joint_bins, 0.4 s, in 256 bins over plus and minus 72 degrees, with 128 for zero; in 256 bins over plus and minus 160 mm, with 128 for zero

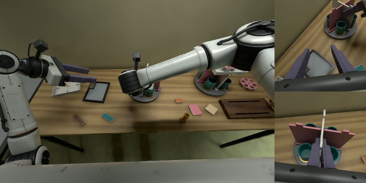R joints 90 8 -112 101 -135 90 121, 531 -47 124, 67 -23 -71, -32 -95 0, 5. L joints 21 16 11 114 54 -103 143, 511 208 184, 46 -57 -68, -78 -62 0, 62. Torso joints 383. Base. Camera 143 -2 562, 58 -2 -81, -3 -100 0

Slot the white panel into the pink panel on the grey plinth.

128 128 128 128 128 128 128 49 128 128 128 128 128 128 128 123 128 128 128 128
